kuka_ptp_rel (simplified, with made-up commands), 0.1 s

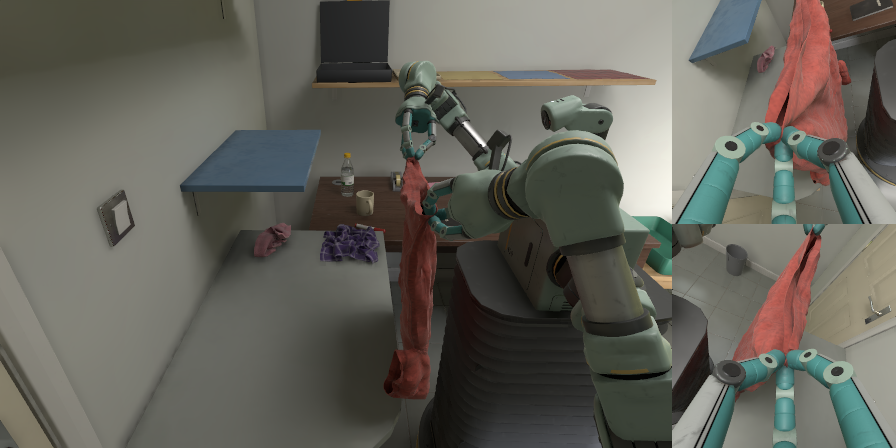R joints 136 48 -90 109 -52 66 -125, 366 -48 1260, 10 82 -57, 99 -11 1, 2, tips 0 -7 147, 7 7 148, -7 5 148. L joints 107 67 -43 105 -85 109 -127, 367 258 1260, 36 -74 -56, -90 -43 0, 0, tips 0 5 148, 10 -6 149, -6 -3 149. Torso joints 266. Base. Camera 496 806 1543, 5 -88 -48, -100 -5 -2

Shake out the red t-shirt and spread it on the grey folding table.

R: PTP_REL {A1 -1.20, A2 0.85, A3 -0.71, A4 2.30, A5 -0.03, A6 -2.33, A7 0.33}
R: GRIP(33.7)
L: PTP_REL {A1 -2.87, A2 1.94, A3 0.52, A4 2.31, A5 1.38, A6 -2.74, A7 0.00}
L: GRIP(41.6)
